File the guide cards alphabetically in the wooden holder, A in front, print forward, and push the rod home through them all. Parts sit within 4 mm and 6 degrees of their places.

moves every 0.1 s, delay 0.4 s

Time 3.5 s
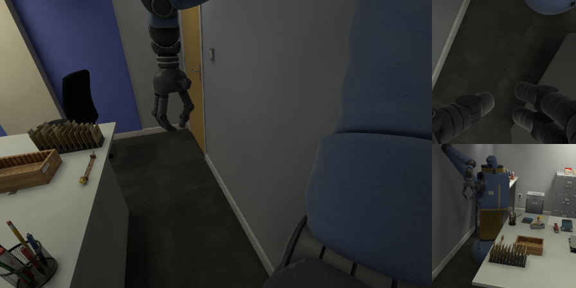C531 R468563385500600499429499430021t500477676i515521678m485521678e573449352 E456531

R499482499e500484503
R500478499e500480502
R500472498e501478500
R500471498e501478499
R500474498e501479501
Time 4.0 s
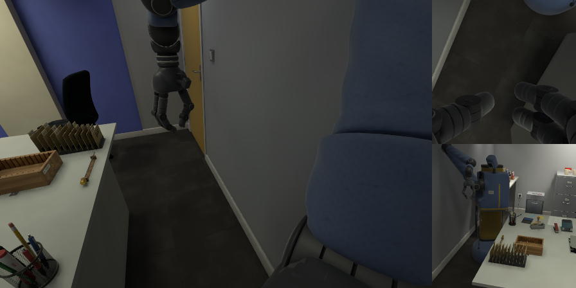C531 R468562385500600499429499430021t500477676i515521678m485521678e573449352 E456531

R500478499e500480503
R500478499e500480503
R500477499e500480502
R500477498e501480502
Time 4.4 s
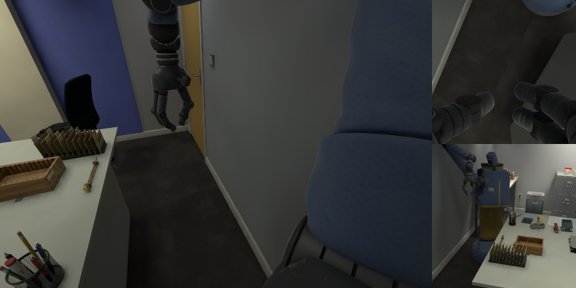C531 R468561385500600499429499430021t500477676i515521678m485521678e573449351 E456531

R500477498e501480502
R500477498e501480502
R500477498e500480502
R500478498e500480502
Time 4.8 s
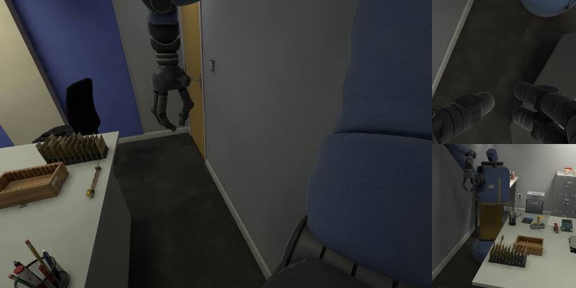C531 R468561385500600499429499430021t500477676i515521678m485521678e573450351 E456531

R500478498e500480503
R500476498e501480502
R500476499e501480502
R500478499e500481503
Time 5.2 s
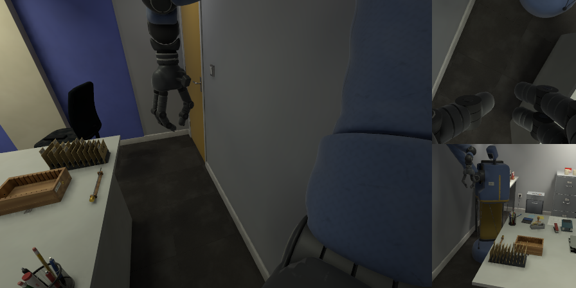C531 R468561385500600499429499430021t500477676i515521678m485521678e573449351 E456531

R500479498e500481503
R500481498e500482504
R500485498e500484505
R500492498e500492505
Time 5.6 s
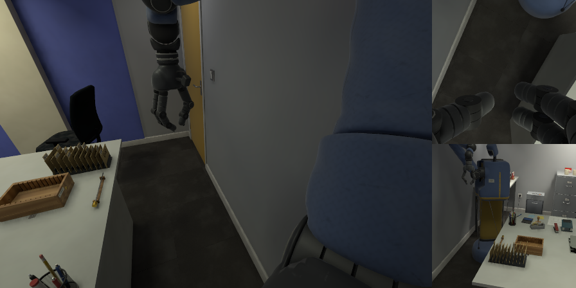C531 R468561385500600499429499430021t500477676i515521678m485521678e573449351 E456531

hold
hold
hold
hold
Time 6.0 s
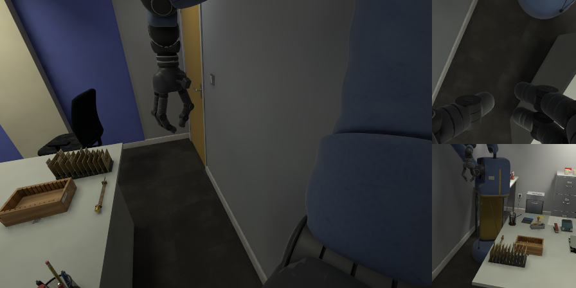C531 R468563385500600499429500430021t500477676i515521678m485521678e573450352 E456531

hold
B501499502
B502495507
B504489515
B507484523
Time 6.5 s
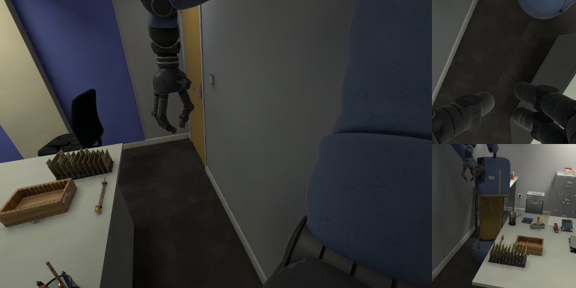C531 R468563385500600499429499430021t500477676i515521678m485521678e573449352 E456531

B510479530
B512473537
B514468544
B517465550
